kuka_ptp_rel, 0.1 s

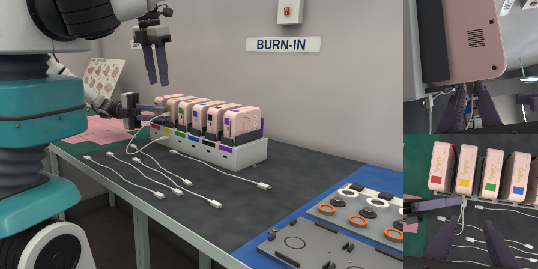R joints 110 22 -99 103 -82 84 -85, 453 -55 237, 17 -1 -99, -27 -96 -3, 50. L joints 71 27 -120 65 -146 -60 -51, 504 -25 117, 4 -100 2, 1 3 100, 23. Torso joints 388. Base. Camera -327 -685 349, 82 50 -28, 52 -86 0

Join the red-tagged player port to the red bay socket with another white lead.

R: PTP_REL {A1 0.07, A2 0.47, A3 -0.22, A4 0.18, A5 -0.05, A6 0.12, A7 1.16}
L: PTP_REL {A1 0.11, A2 0.79, A3 -0.20, A4 0.23, A5 -0.25, A6 -0.57, A7 0.06}
